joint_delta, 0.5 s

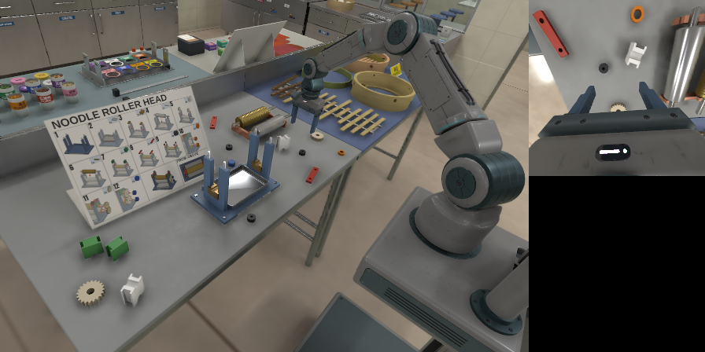R joints 31 56 12 75 -13 50 75, 631 -254 111, 1 0 -100, 100 -1 1, 80. Torso joints 596. Base. Camera 111 713 717, 44 -64 -63, -76 -64 12

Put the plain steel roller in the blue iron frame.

R500498500503500499500501 B619500499
